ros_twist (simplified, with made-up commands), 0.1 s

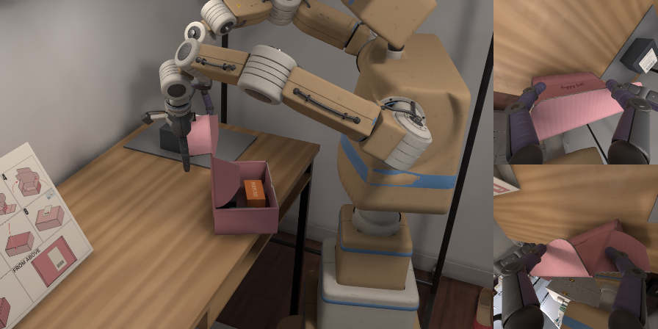R 502 -69 210, -4 48 -88, -42 -80 -42, 94, tips 0 -55 147, 0 56 147. L 509 69 206, 2 -38 -92, 30 -88 37, 97, tips 0 57 146, 0 -57 147. Base. Camera 237 1336 897, 8 -87 -49, -99 -11 3

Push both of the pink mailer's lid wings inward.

right_twist: {linear: {x: 0.000, y: 0.000, z: 0.000}, angular: {x: 0.00, y: 0.00, z: 0.00}}
right_gripper: {position: 0.094}
right_thumb: {thumb_x: 0.000, thumb_y: 0.000, thumb_z: 0.000}
right_index: {index_x: 0.000, index_y: 0.000, index_z: 0.000}
left_twist: {linear: {x: 0.000, y: 0.000, z: 0.000}, angular: {x: 0.00, y: 0.00, z: 0.00}}
left_gripper: {position: 0.098}
left_thumb: {thumb_x: 0.000, thumb_y: 0.010, thumb_z: -0.004}
left_index: {index_x: 0.000, index_y: 0.000, index_z: 0.000}
cmd_vel: {linear: {x: 0.000, y: 0.000}, angular: {z: 0.00}}
